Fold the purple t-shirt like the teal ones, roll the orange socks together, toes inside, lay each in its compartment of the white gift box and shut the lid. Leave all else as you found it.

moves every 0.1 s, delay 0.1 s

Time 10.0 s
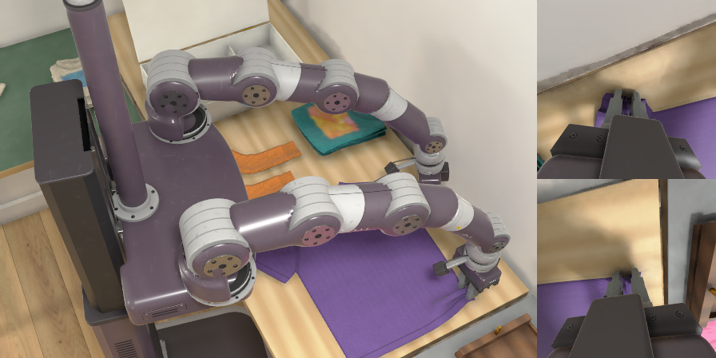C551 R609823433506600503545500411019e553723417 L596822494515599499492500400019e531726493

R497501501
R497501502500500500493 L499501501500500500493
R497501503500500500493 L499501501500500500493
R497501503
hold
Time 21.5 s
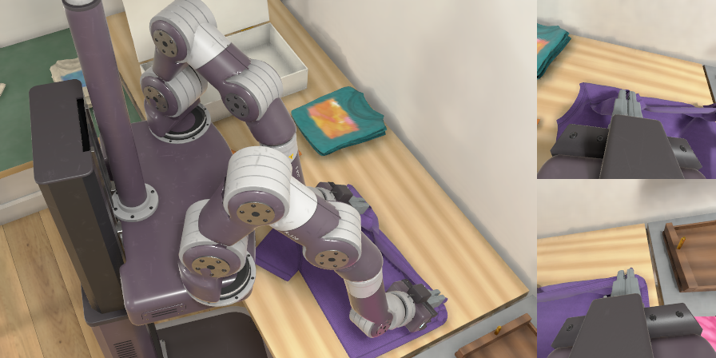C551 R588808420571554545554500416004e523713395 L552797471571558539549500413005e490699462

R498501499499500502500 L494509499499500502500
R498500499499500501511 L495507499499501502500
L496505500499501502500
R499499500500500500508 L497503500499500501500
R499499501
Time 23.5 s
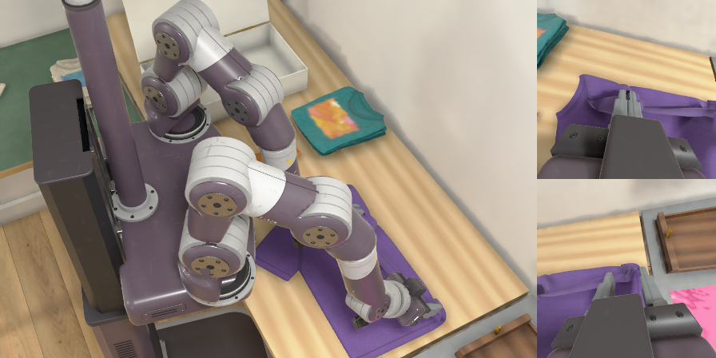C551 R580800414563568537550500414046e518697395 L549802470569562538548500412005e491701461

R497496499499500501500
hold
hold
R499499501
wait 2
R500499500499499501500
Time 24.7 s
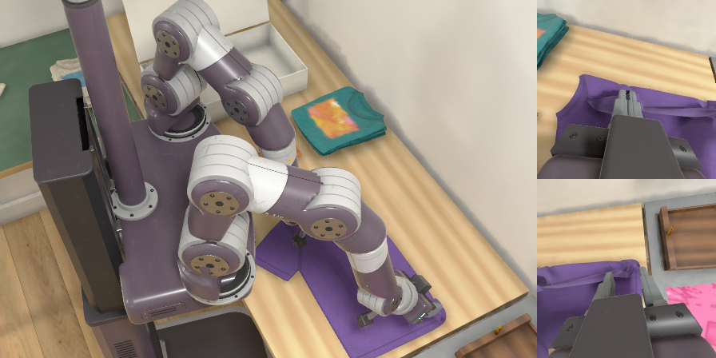C551 R580799414554576536556500417046e520692394 L549802470569562538548500412005e490701461

R503496499492489510500
R503497499491488510500
R504497498490487510500
R504497498490487510500
R504497500490487509500
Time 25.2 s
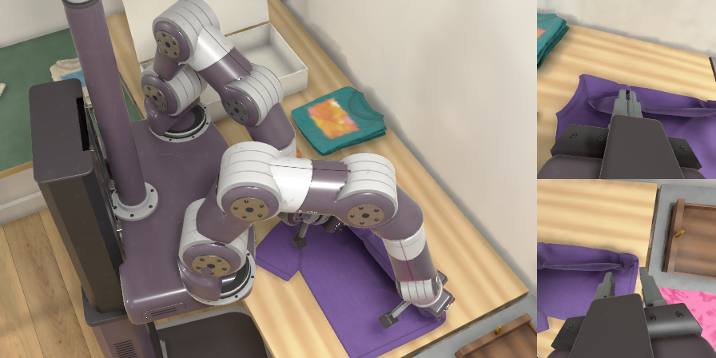C551 R582797413531590532573500431046e532684395 L549802470569562538548500412005e490701461

R504497500490487508500
R503497500491487506500
R503498500493487505500
R503498500494487503500
R503499500494487502500
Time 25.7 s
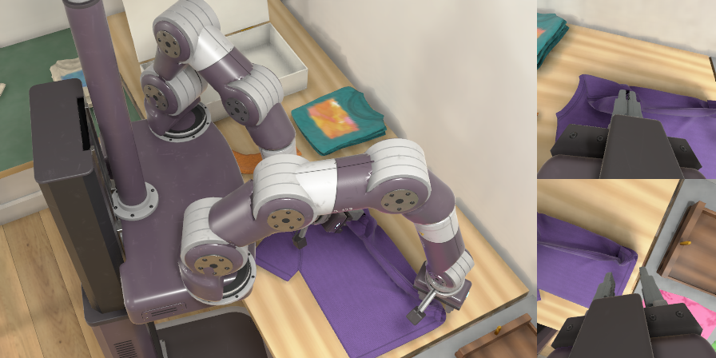C551 R584797412512597523587501450046e543680398 L549802470569562538548500412005e490701461

R503499500495486502500
R504500500495485502500
R503501500495484502500
R503501501495484501500
R503500501495483500500
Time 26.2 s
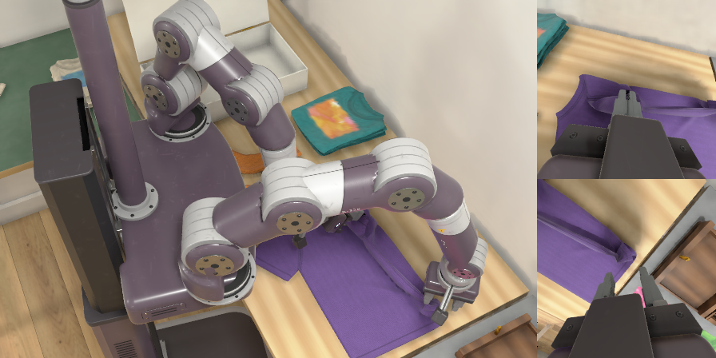C551 R586798412503599516597501475046e546683401 L549802470569562538548500412005e490701461

R503501501495483500500
R503501501496483500500
R503501501496484500500
R503502501496484500500
R503502501496484500500
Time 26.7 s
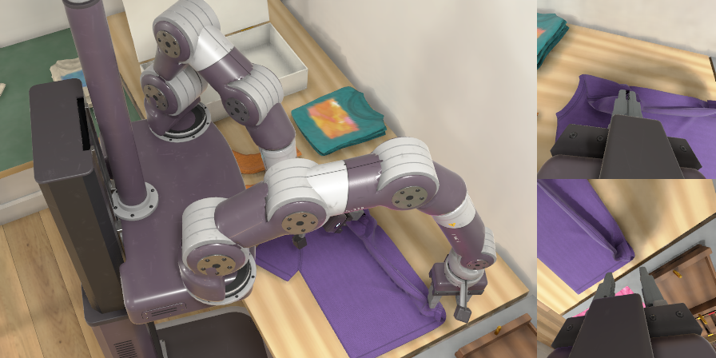C551 R589799412499600508600500506046e547685404 L549802470569562538548500412005e490701461

R502501500496485499500
R502501500497486499500
R502501501498487499500
R502501501498489499500
R501501501498491499500
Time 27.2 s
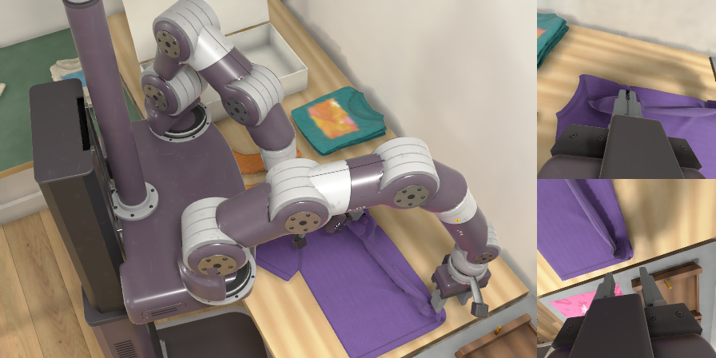C551 R591800412499600502594500534046e548688406 L549802470569562538548500412005e490701461

R500500501498493499500
R500500501499495499500
R499499501499496500500
R499499500
hold
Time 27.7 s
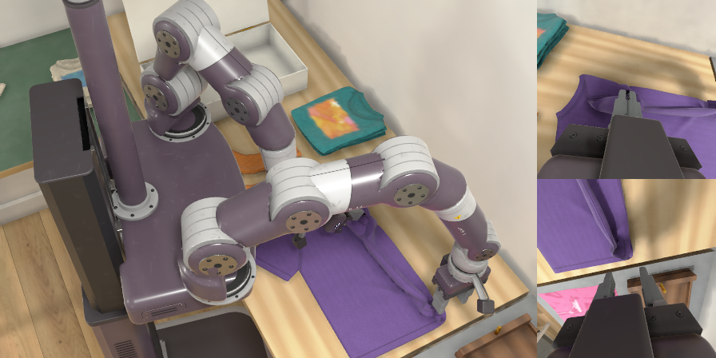C551 R591800413499600500591501542046e549689407 L549802470569562538548500412005e490701461

hold
R499499501
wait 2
L499500500
L498501500
L497503500499500501500
L496505500
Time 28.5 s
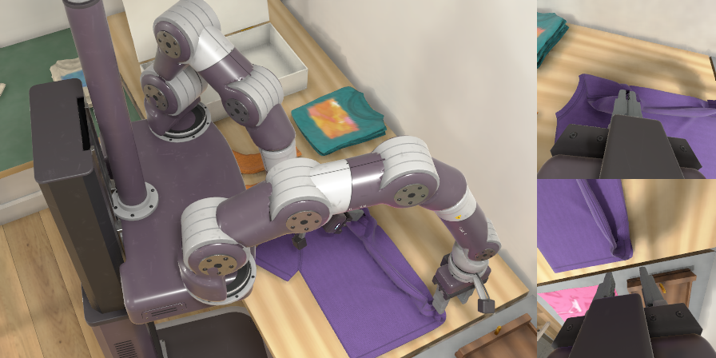C551 R591801413499600500591501542046e549689407 L549803470569562538548500412005e490702461

L495506500499500501500
Re499501500 L495507500499501502500e504502497
L495507500e505502497
L494508500499500502500e504503497
L494508499499500502500e502504498
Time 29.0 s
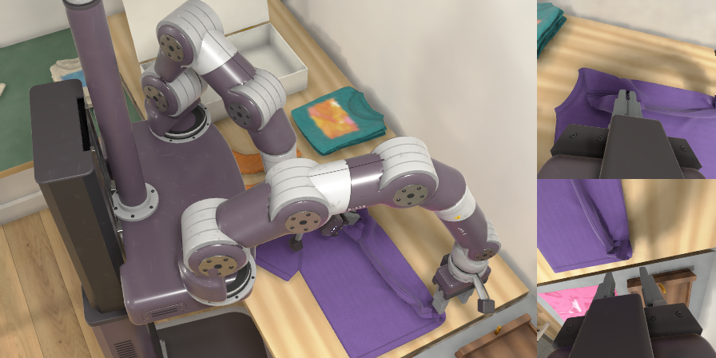C551 R591801413499600500591501542046e548689407 L547806470567564536548500412005e492703460

L495508499499500502500e502504498
L495508499499501502500e502505499
L495507499
L495506500499500501500
L495505500499500501500
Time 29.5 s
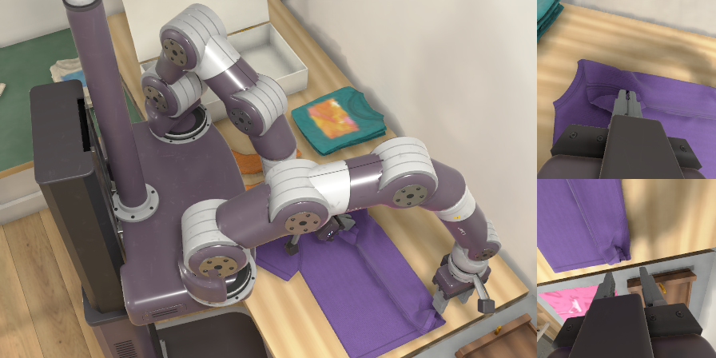C551 R591801413499600500591501542046e548689407 L545811469565567535547501412005e492705459

L496504500499500501500
L498502500
hold
hold
R497500504500500499496
R494501508500500499488
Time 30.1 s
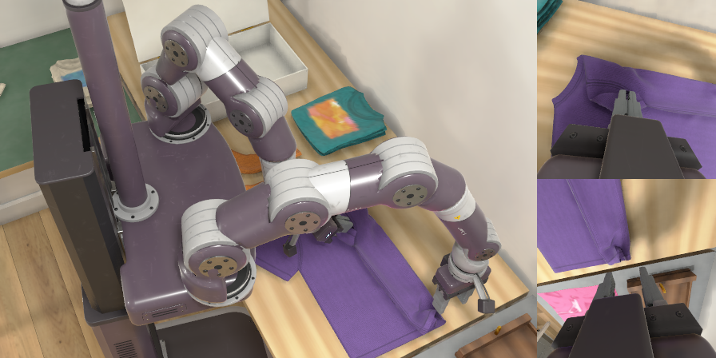C551 R591801413499600500591501542046e548689407 L544812469565568534547500412005e492706459

R490502513500500500500
R488503517500500500492
R487505520
R486506521500500500494
R487507518
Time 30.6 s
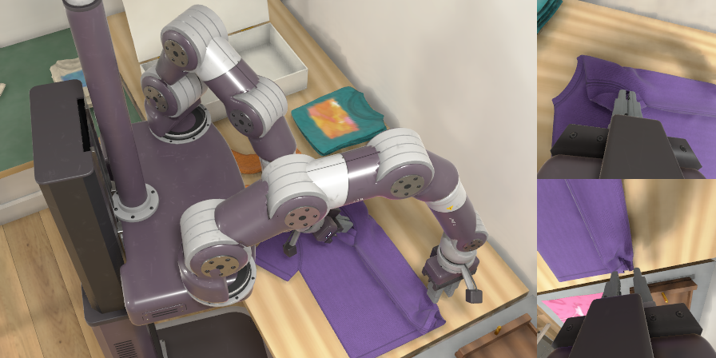C551 R587803420500600499591500542026e547689412 L544812469564568534547500412005e492706459

R489507515
R491509512
R493511509500500500495
R494514507
R495516506
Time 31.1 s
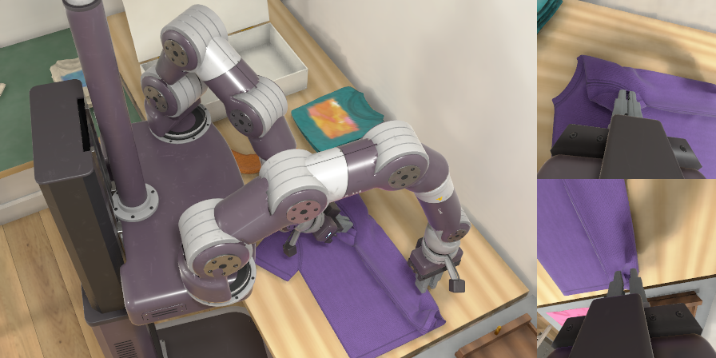C551 R582808427500600499591500542015e547693418 L544812469565568534547500412005e492706459

R495516506
R496515505
R496513503
R497511502
R500509498
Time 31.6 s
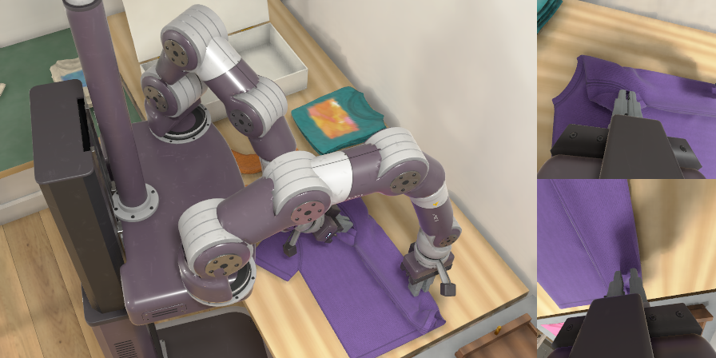C551 R580816430500600499591501542015e548698420 L544812469564568534547500412005e492706459

R502507494
R504504490
R504503488
R504501488500500500497
R504499489500500500508
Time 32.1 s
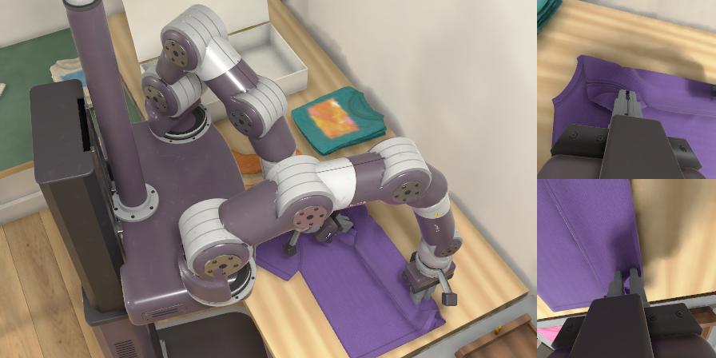C551 R581820426500600499591500542015e549702417 L544812469565568534547500412005e492706459

R504499489
R503499489
R503499489
R503499489
R503499490
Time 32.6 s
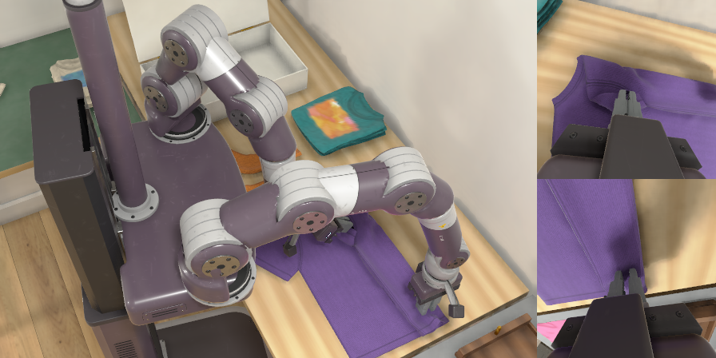C551 R584820419500600500591500542013e551702412 L544812469565568534547500412005e492706459

R503499490
R503499489
R503499489
R503499490
R504499489 L499500500500500500510
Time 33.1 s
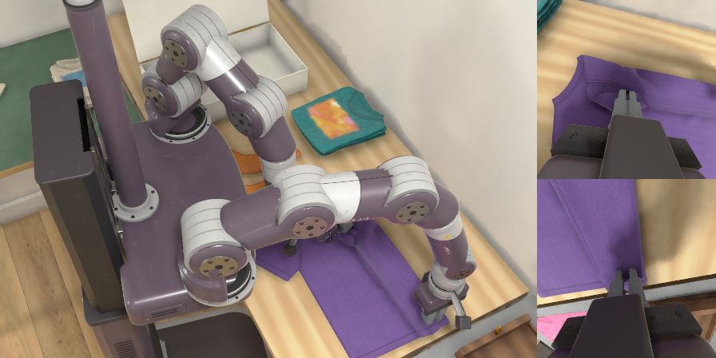C551 R586820414500600500591501542013e552703409 L544812469565568534547500412005e492706459

R504498488
R504496488 L499499500500500500510
R503493489
R502491492 L499499501500500500510
R499489495
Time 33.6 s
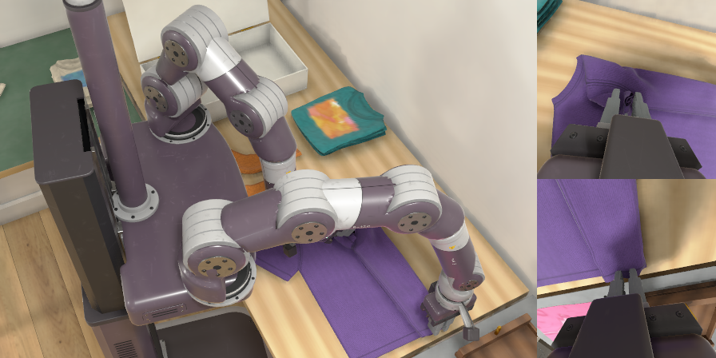C551 R588819408500600500591500542013e552703405 L544812469564568535547500412025e492706459

R496487497500500500500 L499499501500500500510
R495483498
R493480498 L498499500
R493480498 L498498500499500501500
R493481498 L497495500
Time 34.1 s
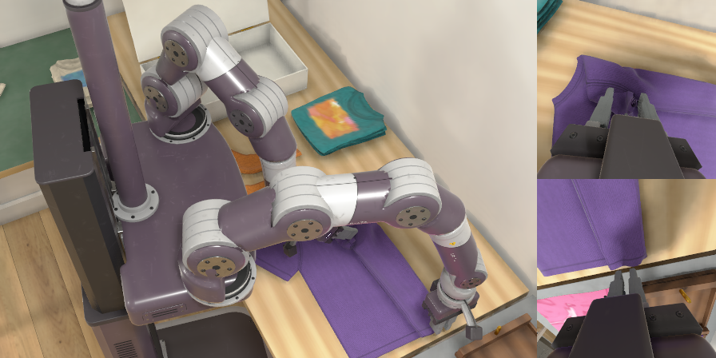C551 R587811406500600500591500542013e549693403 L544812469564569535547501412045e492706459

R494486499 L496491500498500503500
R495490499 L495489499497500505500
L494486498497500506500
R498497500 L493484498497500506500
L493483498496500507500
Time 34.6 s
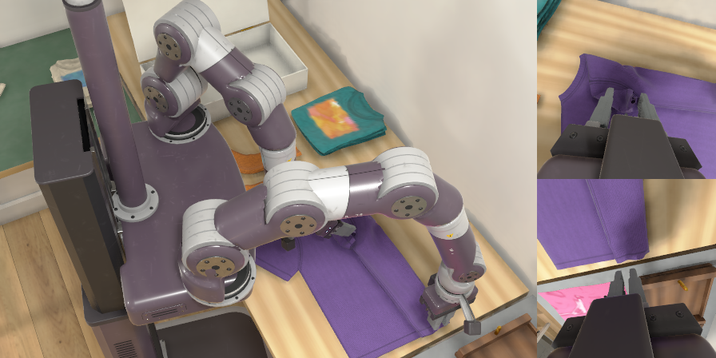C551 R585806405500600500591500542013e548689402 L542808468560574532547500412045e491699461

L493483498496500507500
L492483498496500508500e494477509
L493483498497500507500
L494485498497500506500
L494487499497499506500
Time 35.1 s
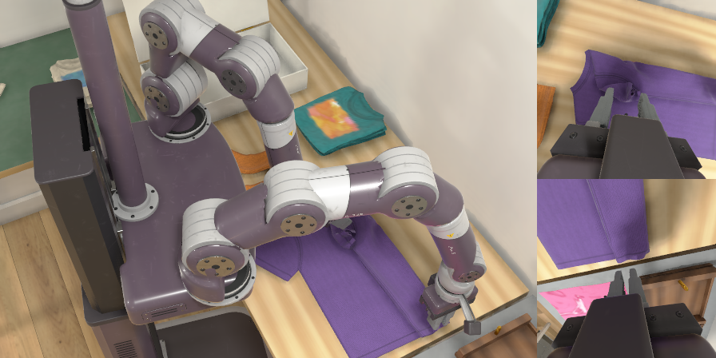C551 R585806405500600500591500542013e548689402 L538798466549583525546500411045e488685465

L496491499498499504500
L497494500499500503500
hold
hold
hold
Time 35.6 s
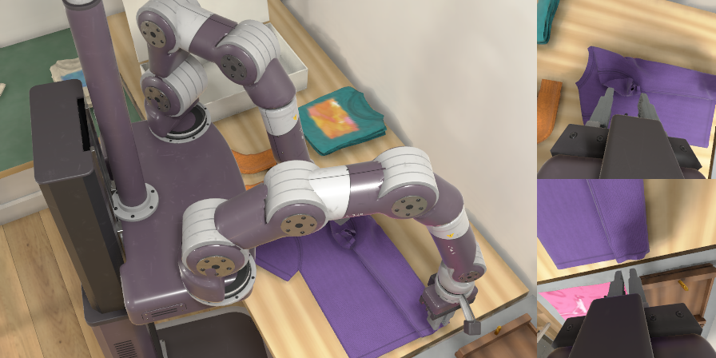C551 R585806405500600500591500542013e548689402 L537795466544587523546500411045e489681466

hold
L501500501499500501497
L503501502499500502494
L507503504498501504500
L511504505496501506494
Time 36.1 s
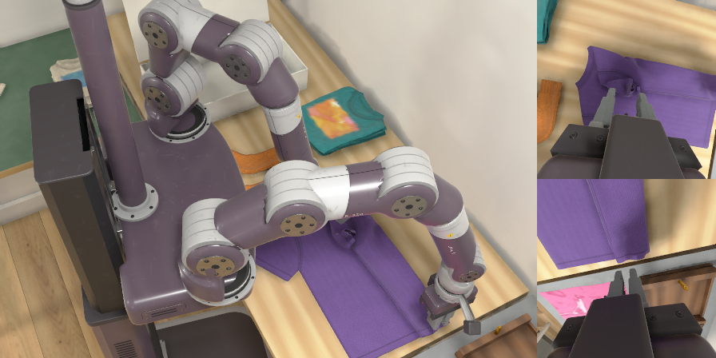C551 R585805405500600500591500542013e548689402 L538796466542588522546501411039e490681466

L513506506495501508500
L515507507495501509495
L516508508495502510500
L516509508495502511495
L515508506495501510500
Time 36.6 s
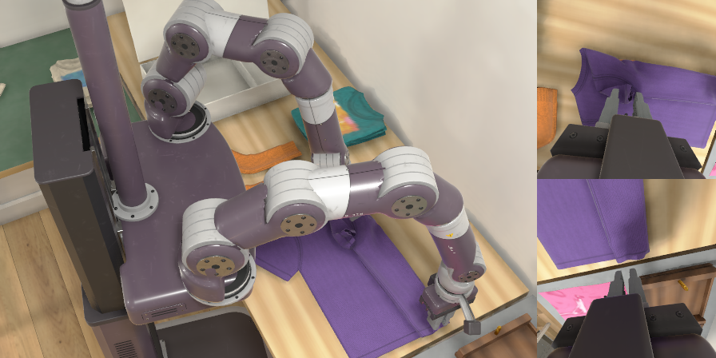C551 R585806405500600500591500542013e548689402 L546800470527595514544501410023e504681470

L514507505495501509500
L513507505496501507497
L511508506496501507500
L510508505496501508500
L509509504495500509500
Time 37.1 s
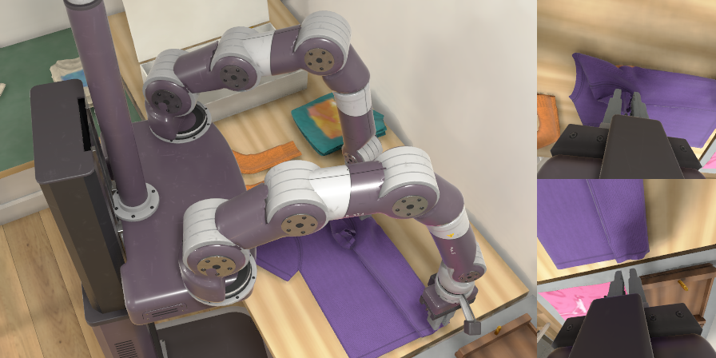C551 R585806405500600500591500542013e548689402 L553805473510599506543501410020e521682474

L507511502494500509497
L506513502494500510500
L505514502495500510500
L504514501495500510500
L503513501495500509500
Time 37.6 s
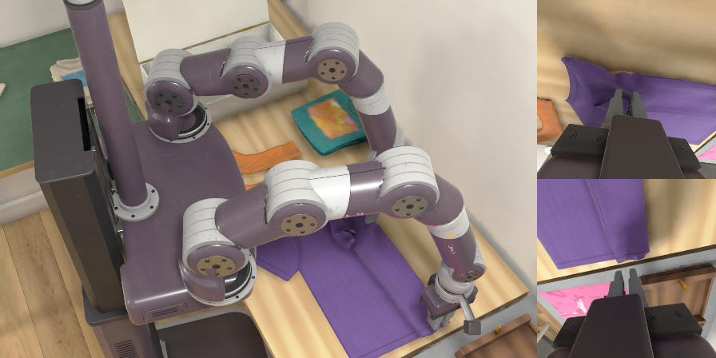C551 R585806405500600500591500542013e548689402 L556812474491600497543501409017e527693480

L502512501496500507500
L500511501497500505500
L496509499498500504500
L491507497498500503500
L486506495
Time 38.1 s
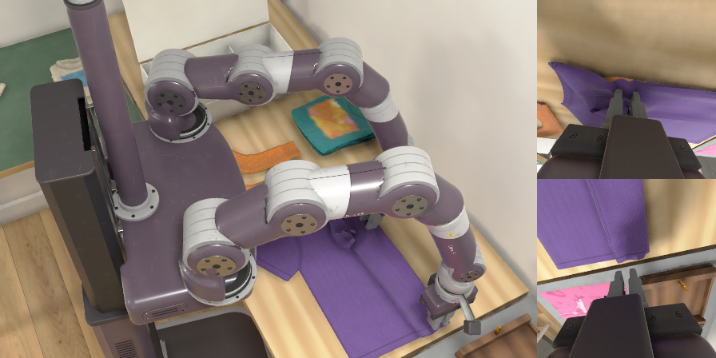C551 R585806405500600500591500542013e548689402 L556818473479597490542500409017e530704483

L484504494499500501497
L484501494500500501496
L484499495
L485499496500500500503
L485499496
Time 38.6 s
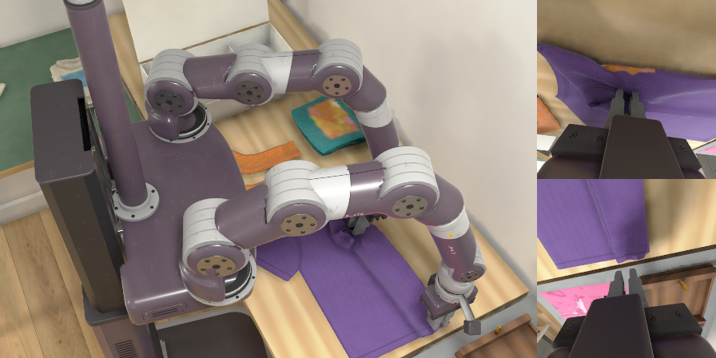C551 R585806405500600500591500542013e548689402 L549820470478597490542501409014e530703481

L484499497
L484499497
L484499497
L485499497
L484499498
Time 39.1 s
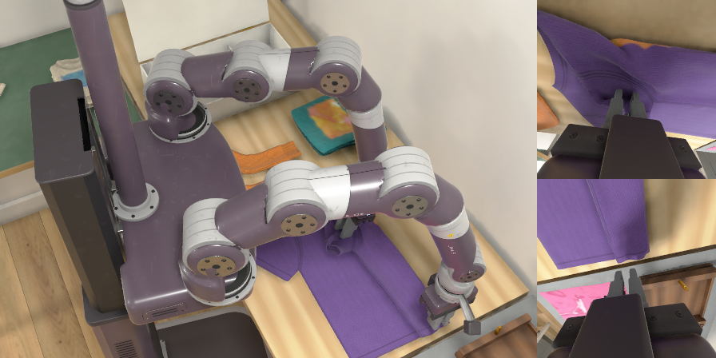C551 R585806405500600500591500542013e548689402 L540820468478597490542500409016e528699478

L484499498
L485499498
L485500498
L485499499500500499500
L486499499
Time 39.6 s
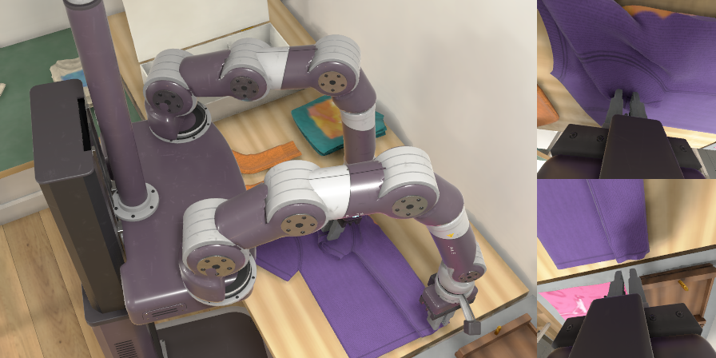C551 R585806405500600500591500542013e548689402 L534820467478597490542500409016e528697477

L485499499
L485499500
L485499500500500499500
L485499500
L485499499501500499500
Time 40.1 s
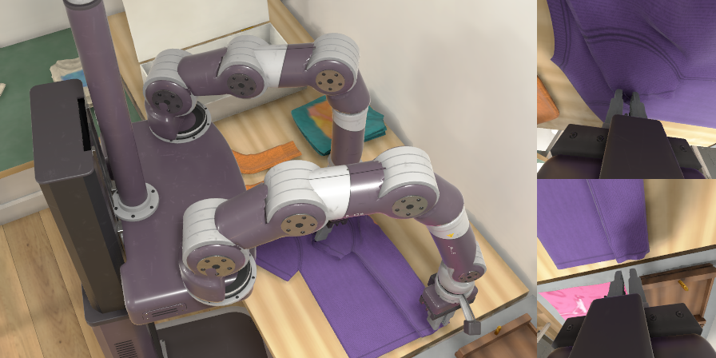C551 R585806405500600500591500542013e548689402 L526820467480597490542500409016e526695475

L485499499501500499500
L485496499501500498500
L485493499501500498500
L486490498501501498500
L489487498501501498500
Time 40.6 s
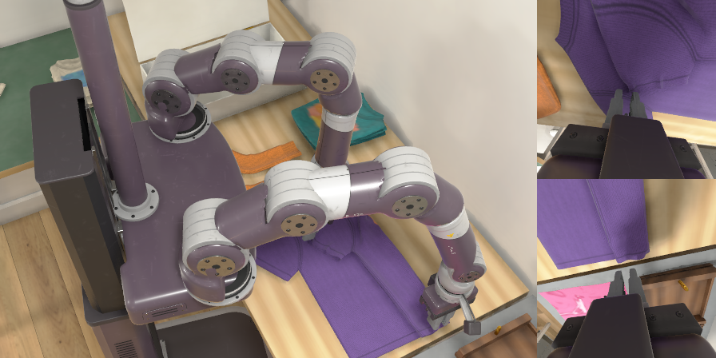C551 R585806405500600500591500542013e548689402 L519817466483598492542500409016e523692472

L492484499501500497500
L495482499501500497500
L497480498501500497500
L497478498502500497500
L497478498502500497500
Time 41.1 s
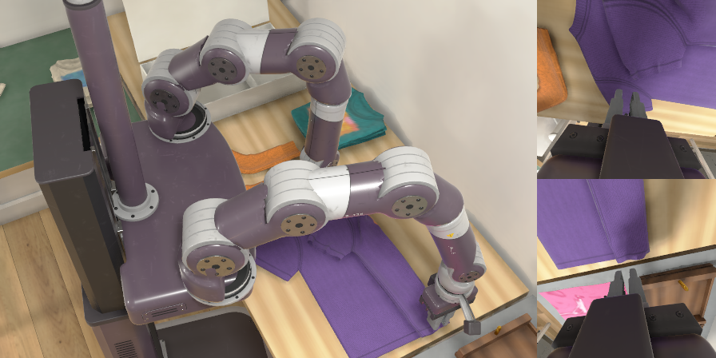C551 R585806405500600500591500542013e548689402 L517808465488599494542500409016e518684471

L498481498501500498500
L498486499501500498500
L499491500
L499495500
hold
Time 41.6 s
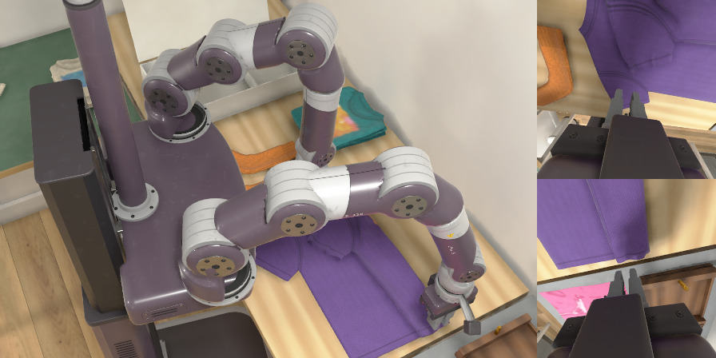C551 R585806405500600500591500542013e548689402 L517800464492600496542500409016e514674469

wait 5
L499500501
hold
hold
hold
B496498501
B484493505
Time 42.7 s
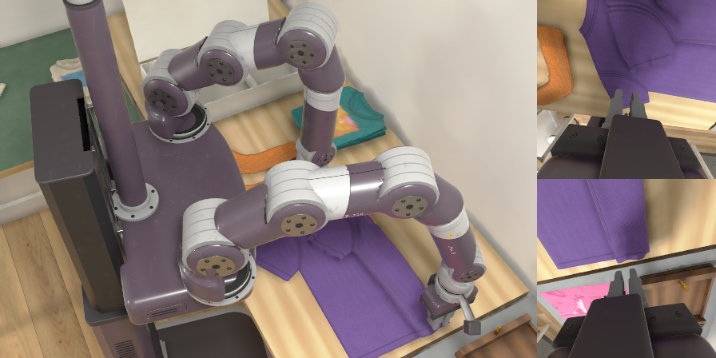C551 R585806405500600500591500542013e548689402 L517800464491600496542500409016e514674469

B470487510
B458481513
B451478515
B449477516
B455480514
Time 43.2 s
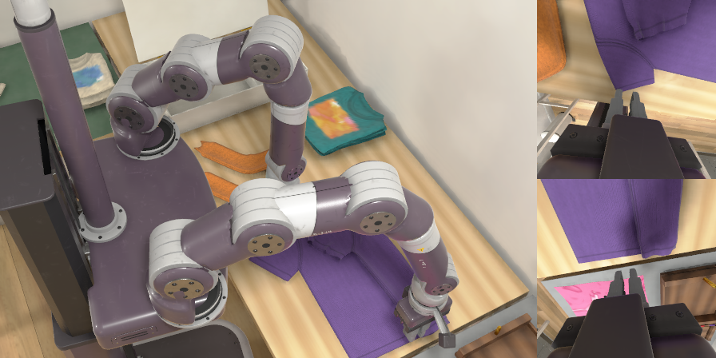C551 R567805395500600500589500546013e531689391 L496800451492600496546500411016e494674456

B467485510
B481491506
hold
hold
hold
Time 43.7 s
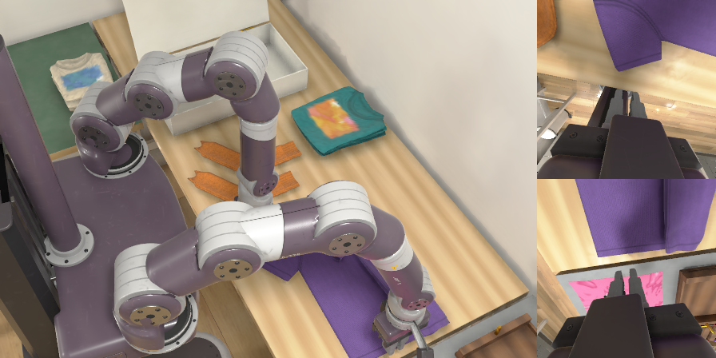C551 R561805391500600500588500548013e524689387 L489800446492600496548500412016e486674451

hold
hold
hold
hold
hold
